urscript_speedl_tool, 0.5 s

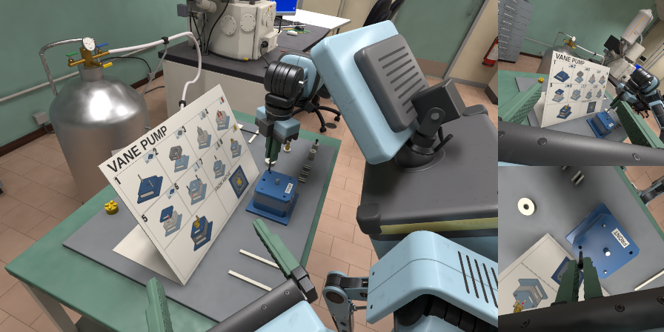R 99 437 605, 1 100 0, 61 0 -79, 9. L -16 258 164, -40 16 90, 85 -32 43, 110. Base. Camera 588, 5 62 78, 100 -9 0

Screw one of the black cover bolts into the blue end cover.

speedl(in_tool([0.007, 0.001, 0.005, 0.00, 0.00, 0.00]), a=5) # right
rq_move(255) # right
speedl(in_tool([0.000, 0.000, 0.000, 0.00, 0.00, 0.00]), a=5) # left
rq_move(0) # left
set_base([0.000, 0.000, 0.000])
